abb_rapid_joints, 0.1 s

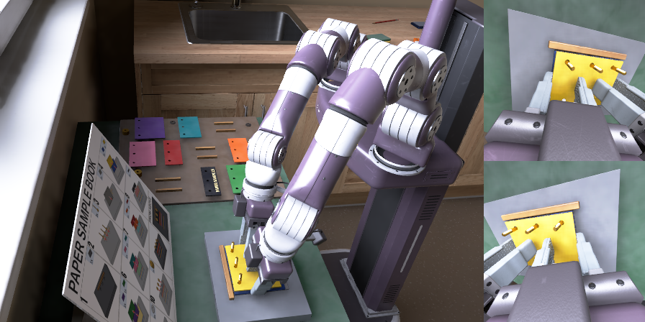R joints -52 63 8 51 4 42 51, 426 302 850, 13 24 -96, -1 -97 -24, 39. L joints 37 31 32 83 26 39 -57, 426 388 849, 13 -24 -96, 0 -97 24, 39. Torso joints 670. Base. Camera 623 941 1555, -20 -79 -59, -98 19 8
T_ROB_R: MoveAbsJ [-52.3,63.2,8.2,51.4,4.1,41.7,50.9], vmax, fine, tool0;
T_ROB_R: g_MoveTo 38.8;
T_ROB_L: MoveAbsJ [36.8,30.9,31.9,83.3,25.7,38.9,-56.6], vmax, fine, tool0;
T_ROB_L: g_MoveTo 38.7;
Set_torso [670.1];
Set_base [0.0,0.0,0.0];

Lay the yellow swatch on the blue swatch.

T_ROB_R: MoveAbsJ [-52.4,63.2,8.2,51.2,4.6,40.9,50.5], vmax, fine, tool0;
T_ROB_R: g_MoveTo 37.0;
T_ROB_L: MoveAbsJ [36.8,31.1,32.1,83.2,26.3,39.2,-57.0], vmax, fine, tool0;
T_ROB_L: g_MoveTo 36.9;
Set_base [0.2,0.0,0.0];
